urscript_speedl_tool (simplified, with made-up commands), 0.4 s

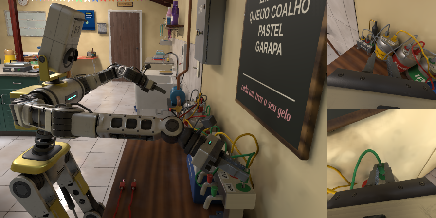R 204 323 548, 84 39 -37, -40 0 -92, 17. L 1 298 1356, 81 48 34, 39 -1 -92, 32. Base. Camera 553, 1 28 96, 100 -2 0

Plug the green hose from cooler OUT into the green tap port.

right: speedl(in_tool([-0.055, 0.002, 0.022, 0.00, -0.09, 0.00]), a=5)
right: rq_move(255)
left: speedl(in_tool([-0.003, -0.010, -0.005, -0.01, 0.01, -0.01]), a=5)
left: rq_move(182)
set_base([0.000, 0.000, 0.000])
